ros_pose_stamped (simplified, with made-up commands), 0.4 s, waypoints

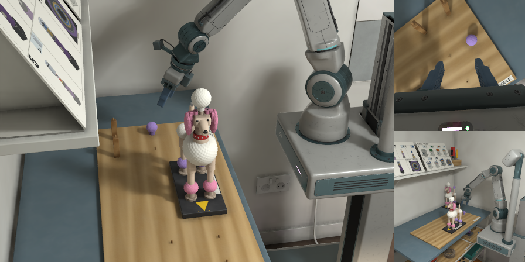R 527 -99 179, 34 -19 -92, -49 -87 0, 55. Camera 680 1471 1037, -13 -84 -53, -99 15 0
pose: {position: {x: 0.5266, y: -0.0994, z: 0.1786}, orientation: {x: 0.948, y: -0.246, z: 0.194, w: 0.050}}
gripper: {position: 0.0553}

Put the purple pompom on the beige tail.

pose: {position: {x: 0.5617, y: -0.1623, z: 0.0739}, orientation: {x: 0.938, y: -0.281, z: 0.195, w: 0.060}}
